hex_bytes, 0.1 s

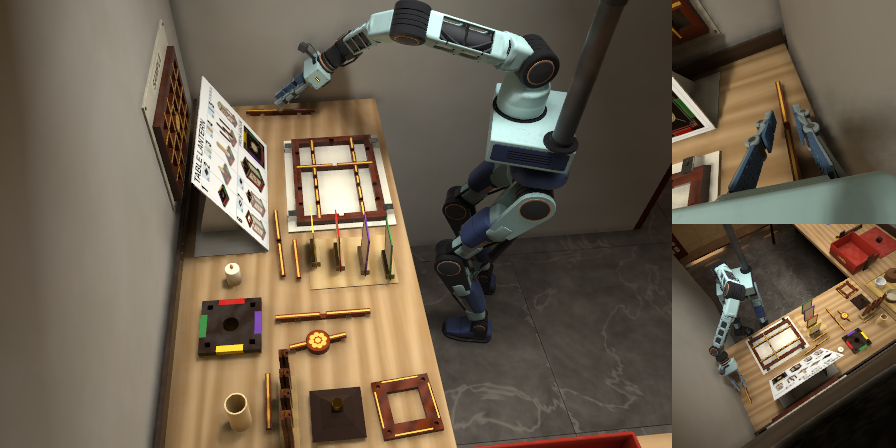R -175 1112 1539, -76 65 -3, -3 1 100, 30. Base. Camera 1173, 0 74 67, 100 0 0

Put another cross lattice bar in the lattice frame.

7DE7F981D800800800C78800800800
